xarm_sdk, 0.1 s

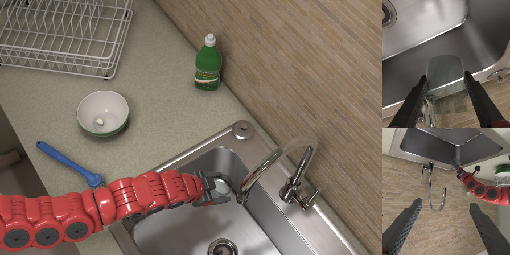R 647 89 1195, 12 92 -38, -99 15 5, 80. L 649 577 941, 46 50 -73, -55 81 20, 58. Camera 679 31 2101, -11 52 -85, 97 25 2
right.set_servo_cartesian([647.0, 89.3, 1195.2, 172.1, 67.7, -105.8])
right.set_gripper_position(850)
left.set_servo_cartesian([649.3, 577.3, 941.1, 164.5, 40.6, -156.0])
left.set_gripper_position(613)

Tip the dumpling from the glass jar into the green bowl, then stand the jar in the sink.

right.set_servo_cartesian([647.0, 89.1, 1195.3, 172.2, 67.8, -105.7])
left.set_servo_cartesian([651.4, 574.6, 879.0, 176.1, 44.6, -146.6])
left.set_gripper_position(508)
